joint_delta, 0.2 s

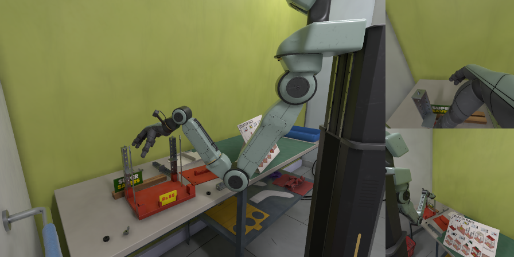R joints 6 22 122 -5 -90 55, 702 -44 226, 51 37 -78, 63 -77 5, 115, tips 20 -13 148, 31 124 150, 8 126 150, -13 48 80. Torso joints 580. Base. Camera 287 761 528, 19 -95 -24, -98 -19 -2

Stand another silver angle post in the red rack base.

R515501497513514442491t500509501i500497500m500495500r500500500 B500500500
